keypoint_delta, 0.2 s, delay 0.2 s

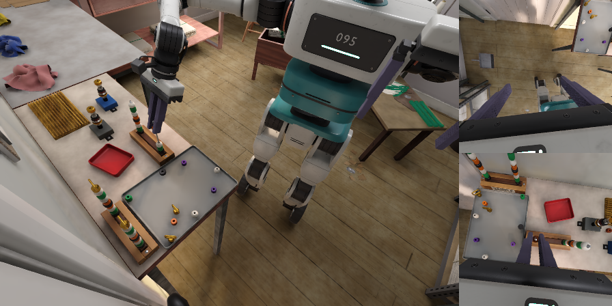R -189 515 483, -26 93 -27, -72 0 70, 16. L 338 273 294, 0 100 0, -87 0 49, 128. Base. Camera 667, 6 79 61, 100 -8 0

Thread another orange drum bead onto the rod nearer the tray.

R500556501496499502503499496 L500500500
